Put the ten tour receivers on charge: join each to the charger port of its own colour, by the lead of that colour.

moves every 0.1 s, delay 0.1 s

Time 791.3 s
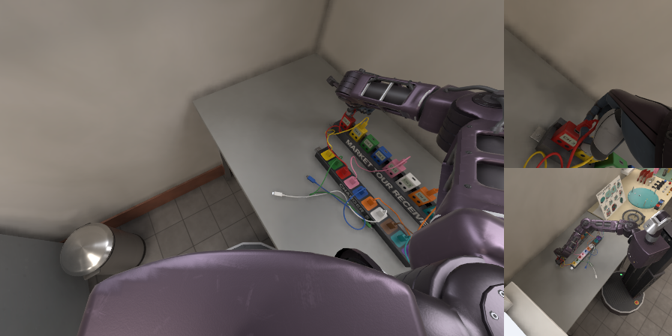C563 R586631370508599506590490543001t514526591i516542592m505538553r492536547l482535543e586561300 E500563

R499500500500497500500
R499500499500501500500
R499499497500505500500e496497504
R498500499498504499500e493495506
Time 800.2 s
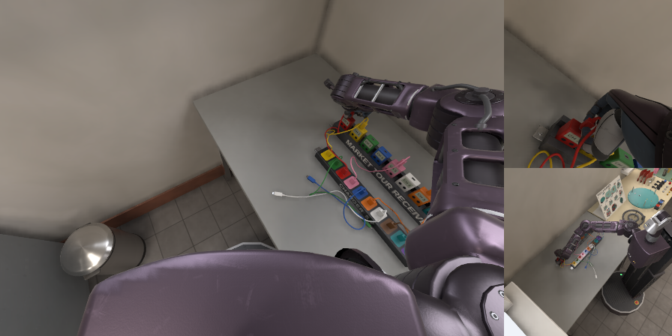C563 R585634370509599506592489538001t513527591i516542593m505538553r492536547l482535543e582562302 E500563

hold
R499503498t506526481
R499504498
R499506498
R499507499
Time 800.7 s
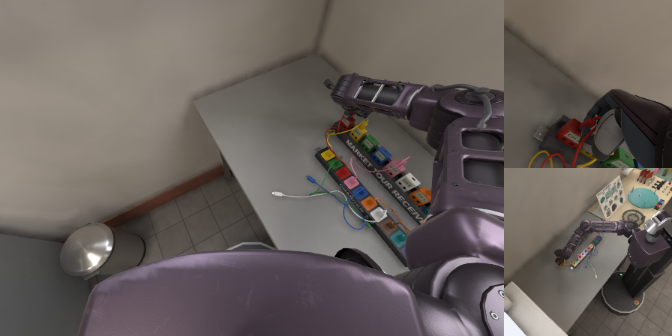C563 R585634370509599506592489538000t513528591i516543593m505538553r492536547l482535543e583562302 E500563

R499508499
hold
R498508498
R498509498
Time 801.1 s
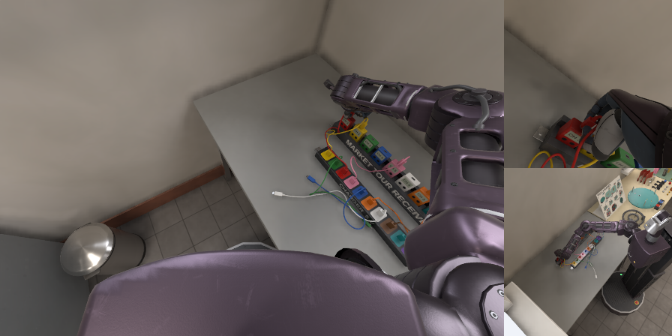C563 R585634370509599507592489538000t512528590i516544592m505538553r492536547l482535543e582562303 E500563

hold
R499507499
hold
hold
